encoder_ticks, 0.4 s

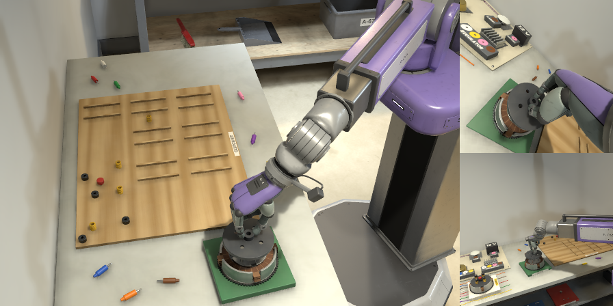R joints -30 87 67 -26 -58 47, 640 272 975, 1 1 -100, 99 -16 1, 0, tips 15 35 121, 15 66 122, 7 33 70, -8 28 64, -17 31 56. Torso joints 705. Base. Camera 997 916 1847, -32 -67 -67, -90 43 0
1708,3036,67,1747,1384,2588,0,15,35,121,15,66,122,7,33,70,-8,28,64,-17,31,56,705,0,0,2048

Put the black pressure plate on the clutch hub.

1709,3020,61,1743,1415,2594,0,17,49,116,17,52,119,7,32,71,-8,28,63,-16,30,57,705,0,0,2048
